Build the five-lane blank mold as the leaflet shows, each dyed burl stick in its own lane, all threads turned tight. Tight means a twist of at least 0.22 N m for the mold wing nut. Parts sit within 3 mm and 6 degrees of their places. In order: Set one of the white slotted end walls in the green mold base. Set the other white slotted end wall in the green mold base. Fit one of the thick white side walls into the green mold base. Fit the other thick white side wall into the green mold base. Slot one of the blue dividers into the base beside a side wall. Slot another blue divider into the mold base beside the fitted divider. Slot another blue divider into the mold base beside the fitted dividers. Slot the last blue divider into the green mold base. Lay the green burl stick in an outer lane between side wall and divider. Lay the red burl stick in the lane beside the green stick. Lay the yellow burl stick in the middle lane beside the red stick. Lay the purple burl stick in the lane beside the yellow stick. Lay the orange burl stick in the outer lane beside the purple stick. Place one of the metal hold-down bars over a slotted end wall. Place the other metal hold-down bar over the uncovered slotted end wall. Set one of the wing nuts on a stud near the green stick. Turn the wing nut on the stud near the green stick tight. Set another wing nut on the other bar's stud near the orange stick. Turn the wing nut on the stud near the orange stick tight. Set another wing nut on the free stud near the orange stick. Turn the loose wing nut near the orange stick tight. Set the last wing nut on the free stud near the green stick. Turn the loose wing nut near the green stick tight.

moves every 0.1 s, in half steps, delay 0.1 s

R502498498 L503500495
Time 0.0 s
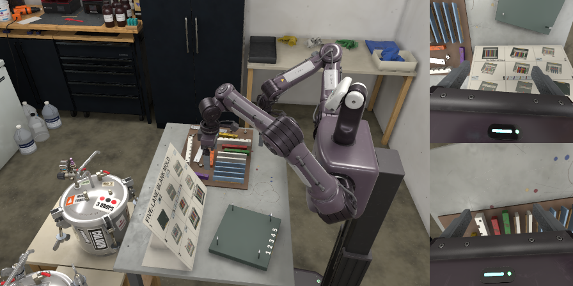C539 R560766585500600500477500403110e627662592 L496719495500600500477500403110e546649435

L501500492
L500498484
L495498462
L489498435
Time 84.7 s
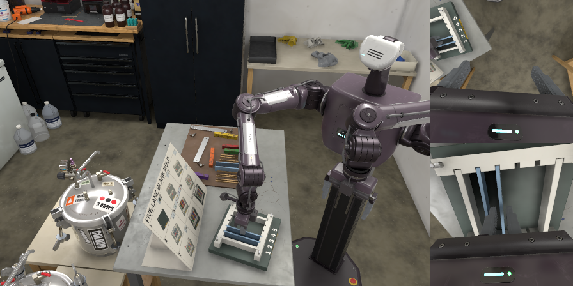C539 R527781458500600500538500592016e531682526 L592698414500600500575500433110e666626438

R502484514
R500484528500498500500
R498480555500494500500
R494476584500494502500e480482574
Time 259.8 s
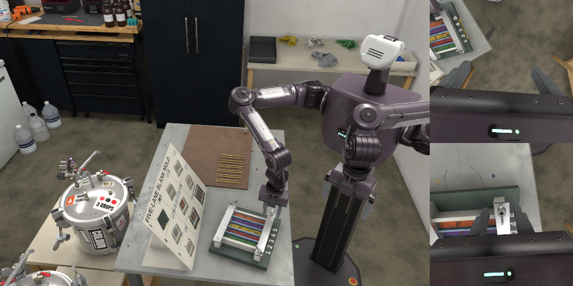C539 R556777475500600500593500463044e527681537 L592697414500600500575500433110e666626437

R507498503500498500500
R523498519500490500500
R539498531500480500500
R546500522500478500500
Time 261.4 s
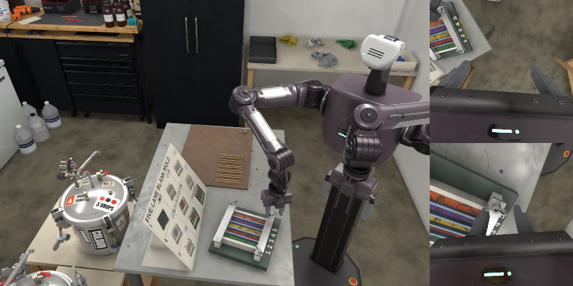C539 R558777475501600499599499516044e528679535 L592697414500600500575500433110e666626437

R519500548500480500500e497492523
R533500532500480500500
R540498512502480500500
R541498490502480500500
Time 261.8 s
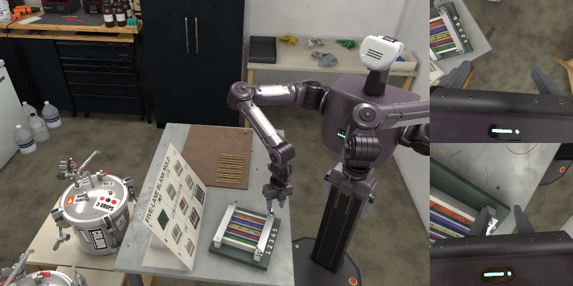C539 R562778483500600499595500531044e527678541 L592697415500600500574500433110e666626437

R532498471500480500500
R521498461500480500500
R510498458500480500500
R489498465500480500500
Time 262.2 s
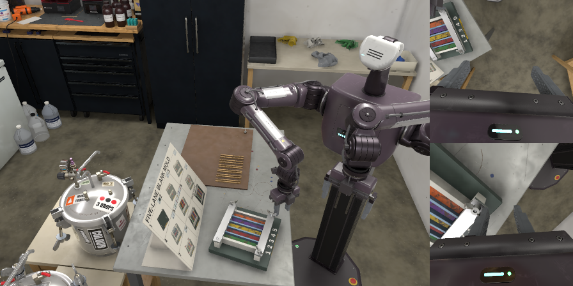C539 R567778477500600500589500546044e529678533 L592697414500600500575500433110e666626437

R469500478500480500500
R459500498498478500500
R458498518498478500500
R460498534500480500500
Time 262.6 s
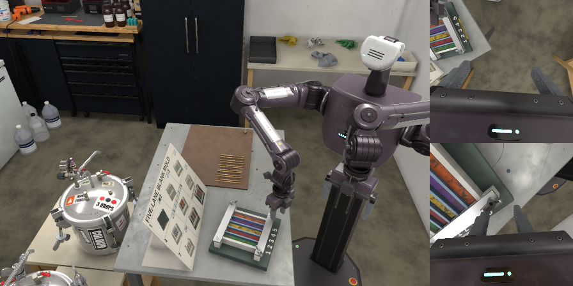C539 R561778474501600500580499560043e530677532 L592697414500600500575500433110e666626437

R468500543500480502500e490490542
R487500546500480502500e493490535
R509498545500482500500e496494527
R527498534500482500500
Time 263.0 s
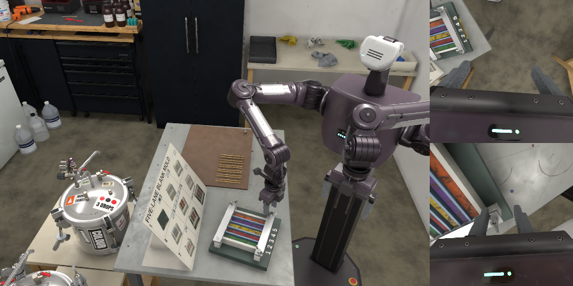C539 R556778482501600500570500571044e527675541 L592697414500600500575500433110e666626437

R539500521500480500500
R542500500502478500500
R540498482502478500500
R530498469500480500500
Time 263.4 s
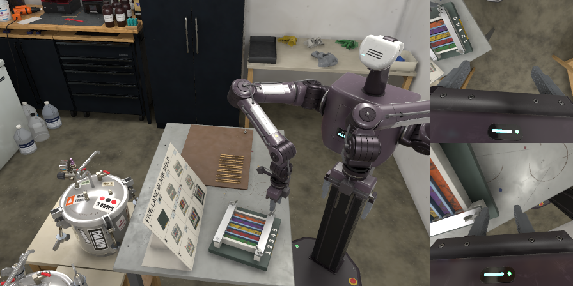C539 R562778485500600500558499582044e527675541 L592697415500600500575500433110e666626437

R517498461500480500500
R495498462500480500500
R475498467498480500500
R461498485498480500500
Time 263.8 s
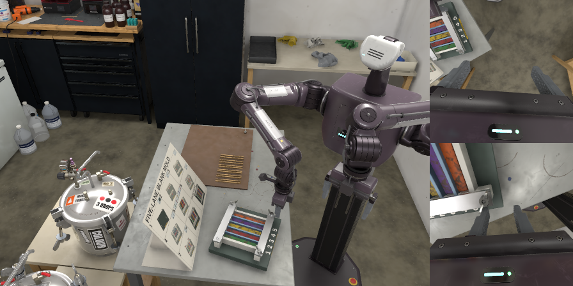C539 R564778477501600501545499589043e529675533 L592697414500600500575500433110e666626437

R452500505500480500500
R453500521500480500500e494490529
R458500530498480502500
R477500540498480502500
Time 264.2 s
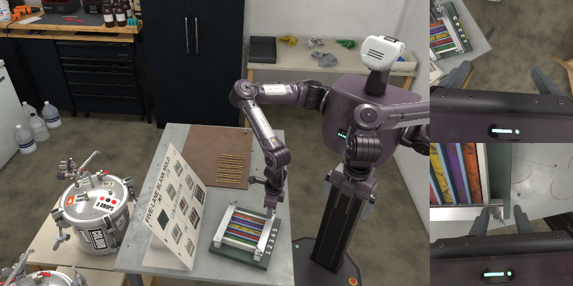C539 R554778478501600500530499595044e529673537 L592698414500600500575500433110e666626437

R498498545500480500500
R519498536502480500500
R534500523502480500500
R544500510500480500500
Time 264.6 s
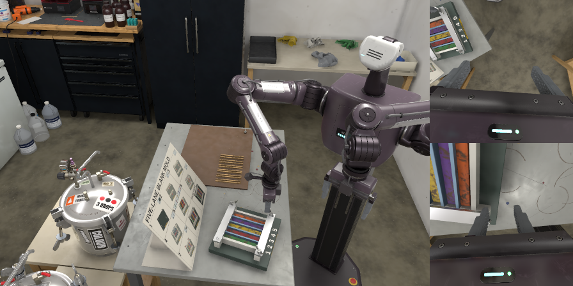C539 R554778486500600500514500599044e527672544 L592697415500600500575500433110e666626437

R546498497500480500500
R538498480500480500500
R519498465500480500500
R500498458500480500500e512494458
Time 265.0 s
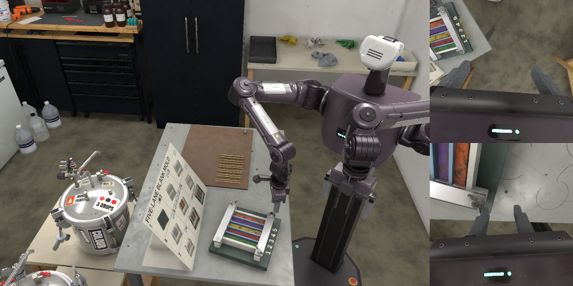C539 R562778484500600500499500600043e528672540 L592697415500600500575500433110e666626437

R484498460500478500500e508492473
R465498471498478500500e504494489
R459498484498474500500e500494502
R480498491498442500500e505486493
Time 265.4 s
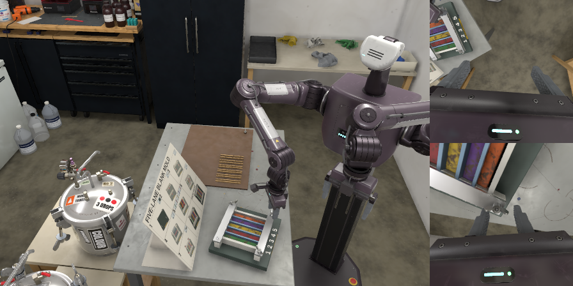C539 R557778476500600500482500598044e530671534 L592697414500600500575500433110e666626437

R507500495500406500500e513482476
R514498496500390500500e509488480
R508498499500394500460e503500492
R504498501500434500460e500504498
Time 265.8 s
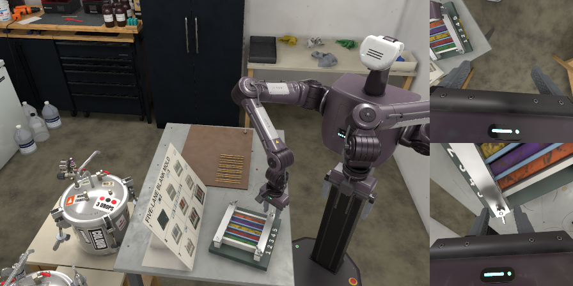C539 R556778475500600501423500563044e531668532 L592697414500600500575500433110e666626437

R502498502500478500460
hold
R500500502498502500472
R502500502
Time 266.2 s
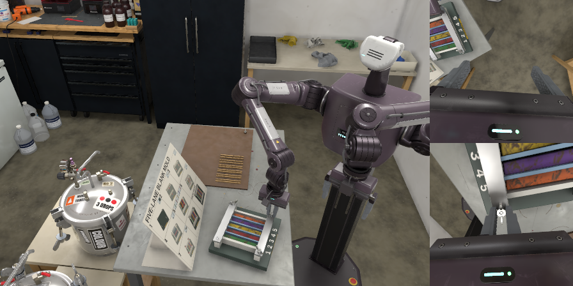C539 R556778475500600501412500547015e531668532 L592697414500600500575500433110e666626437

hold
hold
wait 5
R502500502500548500500
R502500502500596500500
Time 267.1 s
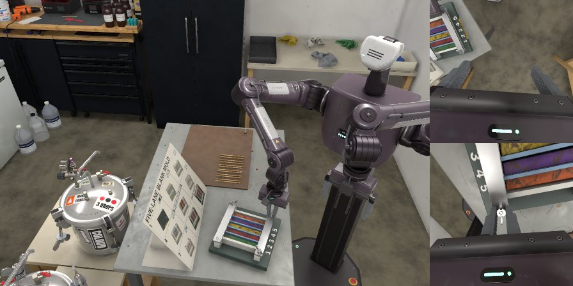C539 R556778475500600500412500548015e531668532 L592697414500600500575500433110e666626437

R502500502500612500500e493524505
R502500502500614500500
R502500502500614500500
R502500502500616500500e495520505
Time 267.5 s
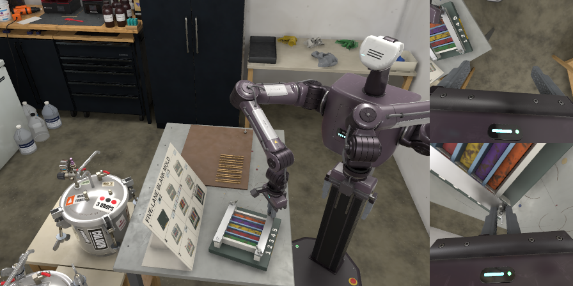C539 R556778475500600500472500596015e529673534 L592697414500600500575500433110e666626437

R502500502500616500500
R502500502500614500500
R502500502500614498500
R502500502500610498500e498518502
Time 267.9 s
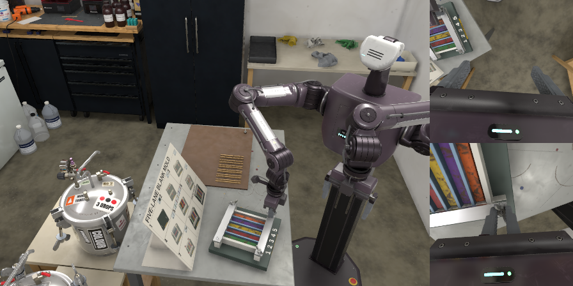C539 R556778475500600500556500583014e528678536 L592697414500600500575500433110e666626437

R503500504500586500500
R502498502500482500500
hold
hold
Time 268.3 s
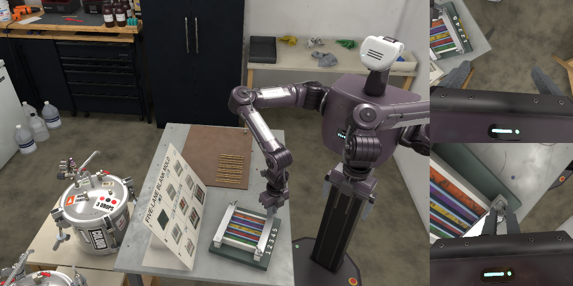C539 R556778475500600500584500555014e528680537 L592697414500600500575500433110e666627438

hold
hold
R504498501500498500512
hold
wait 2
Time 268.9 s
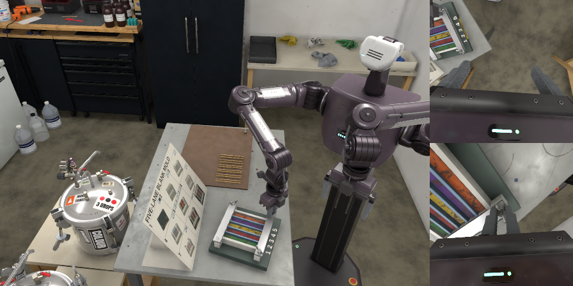C539 R556778475500600500580500560015e528680537 L592697414500600500575500433110e666627438

hold
hold
hold
R500494500
R500486500
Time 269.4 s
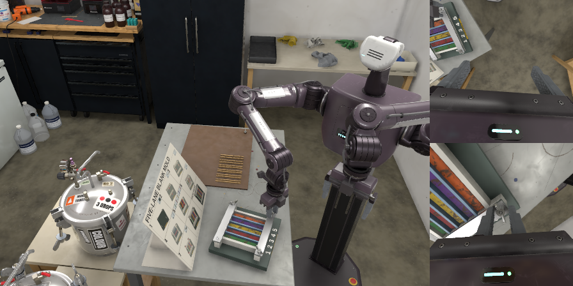C539 R556778475500600500580500561026e528680537 L592697414500600500575500433110e666627438

R502476502
R504470501500500502500
R502476502
R501484504500502500506e502482500
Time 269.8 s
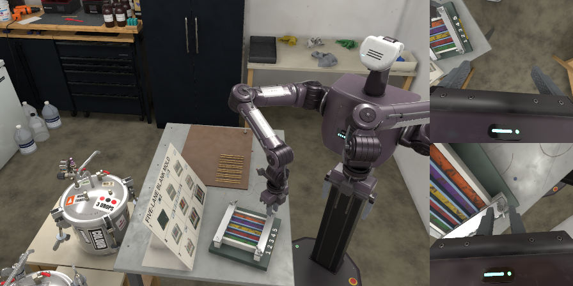C539 R556774475500600500580500560026e528678537 L592697414500600500575500433110e666627438

R492492515
R480496529500504500500
R461500554500510500500
R443500581500514500500
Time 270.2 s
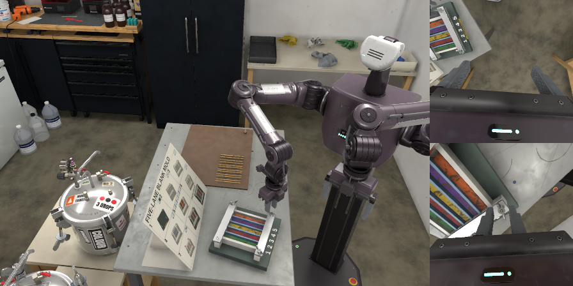C539 R554772478500600500581500559032e527676541 L592697414500600500575500433110e666626437

R429504609500518500500e497508620
R424510630500520502500e509514644
R428522642500520502500e526528652
R436530645500520500500e545536643
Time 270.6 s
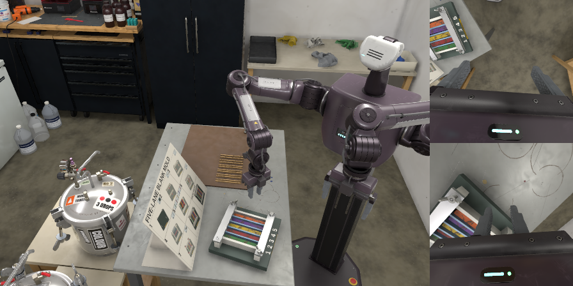C539 R539773500500600500588501548032e527678569 L592697414500600500575500433110e666626437

R448528645500520500500
R458522644500522500500
R468518644502522500500e587536613
R479512649502520502500e595512595
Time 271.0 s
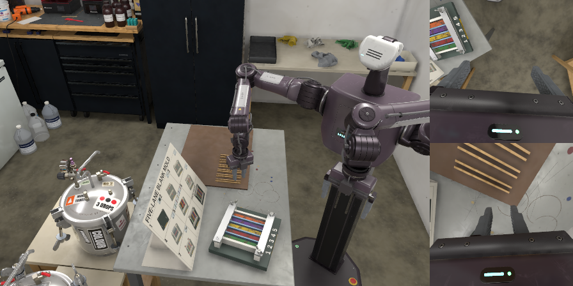C539 R526779533500600499594500533032e542688602 L592697415500600500574500433110e666627437

R490506651502520502500e599486583
R500502652502522502500e599464567 Le492502501
R510500650500522502500e603464554
R520498651500520502500e603472542
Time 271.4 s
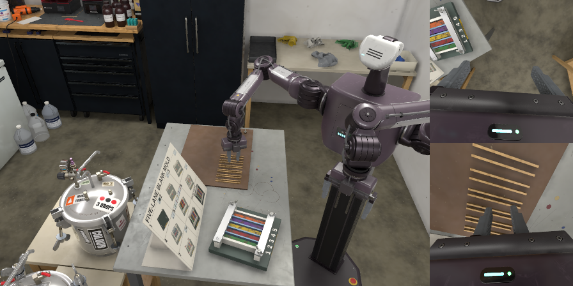C539 R523781566500600500598500518032e565686621 L592697415500600500575500433110e666627437

R532498651500520500500e604476531
R544498651500520500500e606478523
R554498648500520500500e599478512
R559500641502520500500e579464503
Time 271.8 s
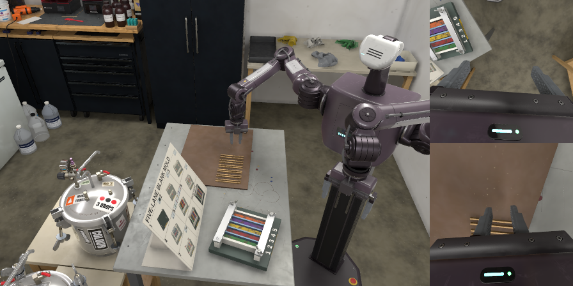C539 R530781600500600500600500502032e590680629 L592697415500600500575500433110e666626437

R558500621502518500500e548444493
R550498596500516500500e518432487
R538498565500512500500e502446488
R524498539500508502500e497464490
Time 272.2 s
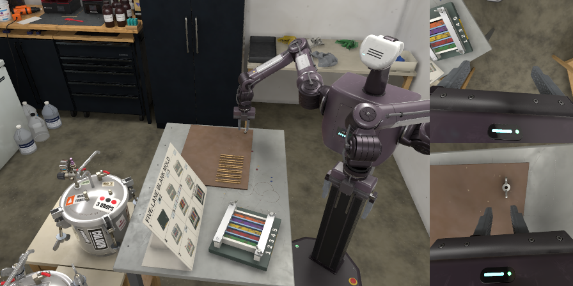C539 R542781627500600500599500488032e602668628 L592697415500600500575500433110e665627437

R513498518e493478493
R507498507e489488496
Re490494497
hold
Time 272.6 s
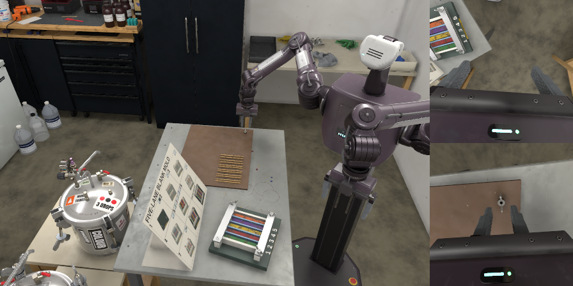C539 R545781633499600500599501485032e602662626 L592698414500600500575500433110e665627437

hold
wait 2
R502498498
R504498497
hold
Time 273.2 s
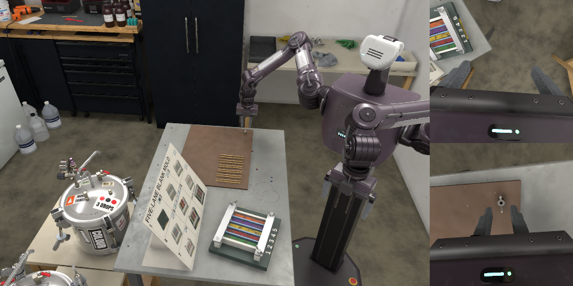C539 R545781633499600500599501485032e601662626 L592697415500600500575500433110e665627437

hold
hold
R502502500
R502508500e482498499
R500520502502500498500e465494497
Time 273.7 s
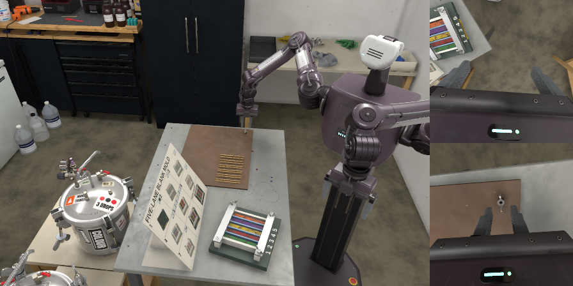C539 R545782632499600500599501485032e601662626 L592697415500600500575500433110e665627437

R500532502e455498496
R502538500e459502498
R502536502e470510500
R504526501
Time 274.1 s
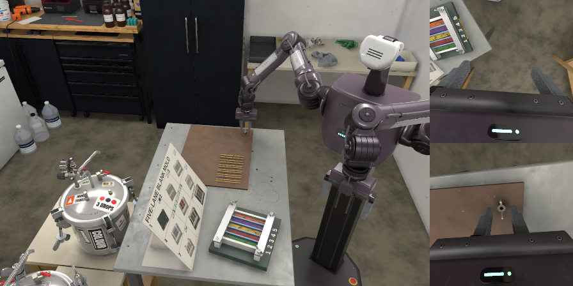C539 R544789633501600501599499485032e593661625 L592697414500600500575500433110e665627437

R504512499
R504502501
R504500499
hold
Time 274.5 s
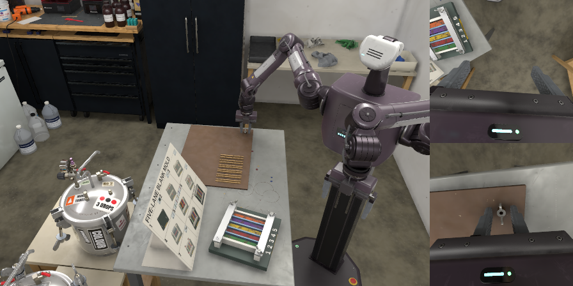C539 R545792633500600501599500485032e591663626 L592697415500600500575500433110e666627437

R502498500500500500468
hold
hold
hold
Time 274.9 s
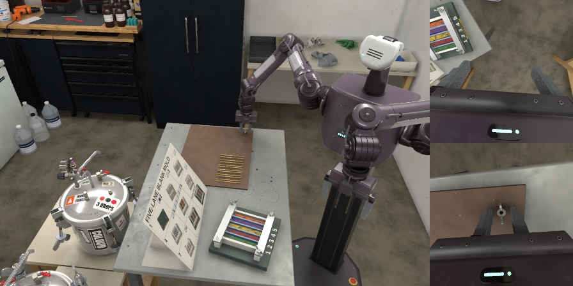C539 R545792633501600501599500485032e591663626 L592697415500600500575500433110e665627437

hold
hold
hold
hold
